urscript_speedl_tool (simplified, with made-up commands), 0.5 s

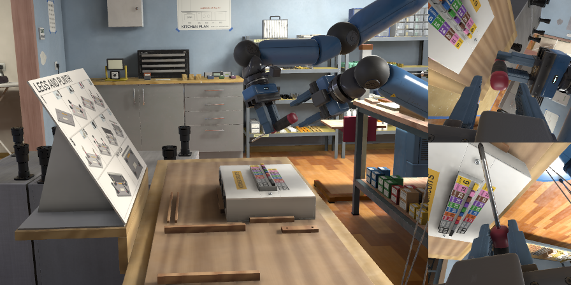R 157 233 1302, 30 90 -33, 74 1 68, 24. L 221 183 1233, -59 50 64, -34 -87 37, 48. Base. Camera 414, 0 20 98, 100 1 0

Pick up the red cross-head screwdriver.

right: speedl(in_tool([0.000, -0.001, 0.000, 0.00, 0.00, 0.00]), a=5)
right: rq_move(255)
left: speedl(in_tool([0.001, 0.000, 0.000, 0.00, 0.00, 0.00]), a=5)
left: rq_move(124)
set_base([0.002, 0.001, 0.000])
